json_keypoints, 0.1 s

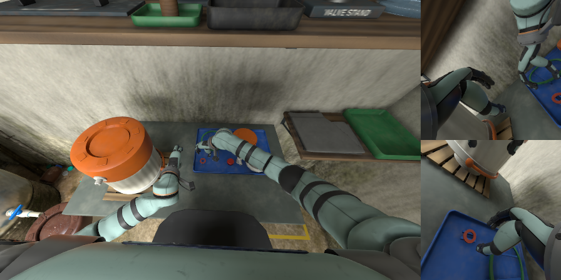R 462 55 852, 0 0 -100, 41 91 0, 45, tips 13 11 104, 20 68 105, 5 68 105. L 382 151 952, 56 5 -83, -83 -7 -56, 48, tips 13 -9 105, 20 -70 106, 5 -70 105. Base. Camera 78 4 1494, 60 3 -80, 4 -100 0
{"right": {"points": [462.1, 56.0, 971.9, 449.0, 25.9, 852.0, 475.8, 85.0, 851.8], "thumb": [12.9, 10.5, 104.4], "index": [19.7, 67.9, 105.3], "middle": [5.5, 68.2, 105.3]}, "left": {"points": [315.6, 145.1, 1051.3, 354.2, 148.2, 932.7, 410.6, 153.0, 970.7], "thumb": [12.7, -9.0, 104.7], "index": [19.7, -69.7, 105.5], "middle": [5.4, -69.9, 105.3]}, "base": [0.0, 0.0, 0.000]}

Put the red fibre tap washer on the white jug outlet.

{"right": {"points": [457.0, 57.2, 958.3, 443.9, 27.0, 838.4, 470.9, 86.5, 838.3], "thumb": [13.0, 10.2, 104.4], "index": [19.6, 68.1, 105.4], "middle": [5.5, 68.4, 105.3]}, "left": {"points": [315.6, 144.9, 1051.2, 353.9, 148.2, 932.5, 410.7, 153.1, 970.8], "thumb": [12.9, -9.1, 104.7], "index": [19.7, -69.9, 105.5], "middle": [5.4, -70.1, 105.4]}, "base": [0.1, -0.1, 0.000]}
